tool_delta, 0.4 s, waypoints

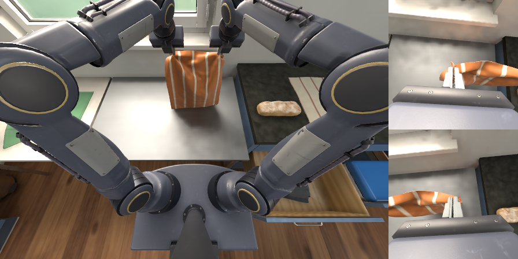R 109 323 539, 0 83 56, 100 0 1, 2. L -92 323 538, 0 83 56, 100 0 0, 3. Base. Head 0 62. Camera 1101, 0 88 47, 100 0 0

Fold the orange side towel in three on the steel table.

R448499493500491500499 L448500493500491500498 B500500500 E500500
